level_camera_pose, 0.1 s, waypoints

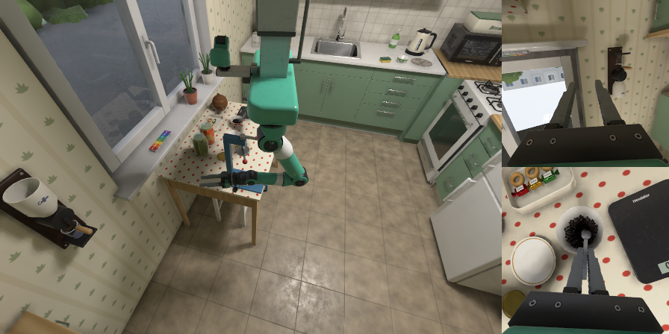R -62 1094 1508, -42 89 19, 67 16 73, 8. L -243 888 696, -99 10 -1, 1 0 -100, 38. Base. Camera 1174, 0 75 67, 100 0 0
R485774627458589519567516573008 L439722424401510499501500400038 B500500500

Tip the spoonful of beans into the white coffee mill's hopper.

R483775626452582532558503581000
